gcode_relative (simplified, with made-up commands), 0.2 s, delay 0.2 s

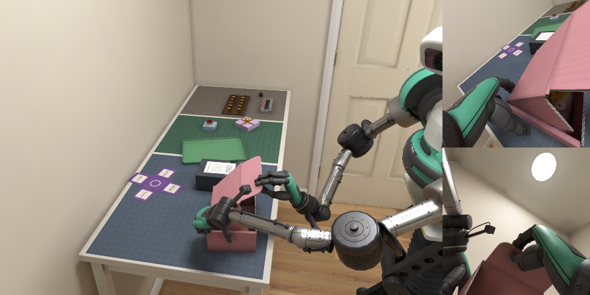R 504 31 220, 99 15 8, -7 -1 100, 0, tips 15 41 123, 23 55 125, 7 53 126, -10 42 56, -22 41 52. L 621 94 76, -16 -26 -95, -84 55 0, 87, tips 15 4 125, 22 -101 125, 6 -97 125, -10 -40 66, -21 -39 59. Base. Camera 419 933 888, 18 -84 -51, -98 -20 -2

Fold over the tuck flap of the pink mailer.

T1 G91 G1 X2.7 Y0.8 Z-15.7 A0.1 B-0.4 C-0.1 S0.0
T1 M100 (thumb) -0.4 -3.4 1.7
T1 M100 (middle) 0.1 0.3 -0.4
T1 M100 (ring) -0.5 1.1 -1.0
T2 G91 G1 X0.2 Y0.3 Z0.1 A0.0 B0.0 C0.0 S73.3
T2 M100 (index) 1.3 3.0 -0.1
